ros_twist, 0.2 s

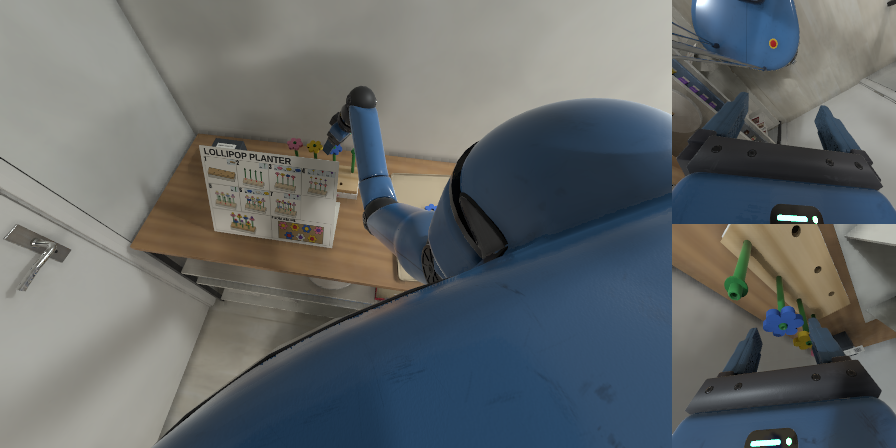R 648 -428 181, 41 11 -91, -27 96 -1, 67. L 137 215 74, 0 0 -100, 0 100 0, 94. Base. Camera 85 -38 824, 41 -29 -87, -58 -82 0

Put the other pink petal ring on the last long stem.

right_twist: {linear: {x: -0.056, y: -0.061, z: 0.090}, angular: {x: 0.03, y: -0.03, z: -0.22}}
right_gripper: {position: 0.067}
left_twist: {linear: {x: 0.000, y: 0.000, z: 0.000}, angular: {x: 0.00, y: 0.00, z: 0.00}}
left_gripper: {position: 0.094}
cmd_vel: {linear: {x: 0.000, y: 0.000}, angular: {z: 0.00}}
